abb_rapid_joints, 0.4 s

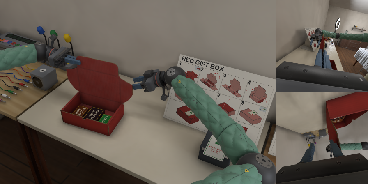R joints 69 51 -67 88 -52 49 -59, 917 -212 161, 25 88 -41, -96 28 0, 51. L joints 92 30 -104 65 8 72 79, 938 34 246, -27 -96 -3, -96 27 0, 2. Torso joints 592. Base. Camera -173 -366 948, 79 10 -60, 12 -99 -1
T_ROB_R: MoveAbsJ [68.5,50.8,-67.2,87.8,-52.2,48.6,-58.9], vmax, fine, tool0;
T_ROB_R: g_MoveTo 50.5;
T_ROB_L: MoveAbsJ [92.1,30.0,-103.5,65.2,8.4,71.5,79.0], vmax, fine, tool0;
T_ROB_L: g_MoveTo 1.9;
Set_torso [592.1];
Set_base [0.0,0.0,0.0];

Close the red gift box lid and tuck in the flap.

T_ROB_R: MoveAbsJ [67.7,53.1,-67.2,91.8,-52.7,47.2,-57.6], vmax, fine, tool0;
T_ROB_L: MoveAbsJ [92.2,30.0,-103.6,65.2,8.3,71.5,79.0], vmax, fine, tool0;
T_ROB_L: g_MoveTo 0.1;
Set_base [-0.1,-0.1,0.0];
